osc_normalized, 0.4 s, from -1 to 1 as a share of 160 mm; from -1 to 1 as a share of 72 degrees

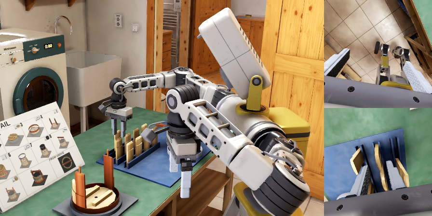R 420 -465 969, 0 0 -100, 74 -67 0, 35. L 330 248 1151, 0 0 -100, 0 -100 0, 110. Base. Camera 537 1050 1638, -18 -92 -34, -98 19 2

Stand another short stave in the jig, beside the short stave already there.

[-0.001, -0.004, -0.009, 0.000, 0.000, 0.000, 0.37, 0.000, 0.000, 0.000, 0.000, 0.000, 0.000, -1.00, 0.000, 0.000, 0.000]
